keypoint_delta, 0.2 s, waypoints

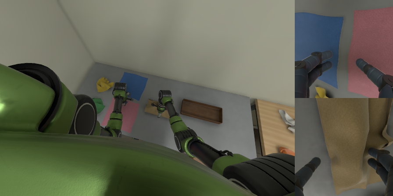R 115 939 292, 3 100 6, 28 -7 96, 91, tips 0 -54 146, 12 54 147, -12 54 147. L -180 893 395, 12 93 36, -28 38 -88, 45, tips 0 32 145, 12 -30 147, -12 -30 146. Base. Head 18 66. Camera 1784, 0 91 41, 100 0 0

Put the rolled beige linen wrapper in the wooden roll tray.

R501507501496500494499502502t500500500i500500500m500500500 L500500500t500500500i500500500m500500500 B500500500
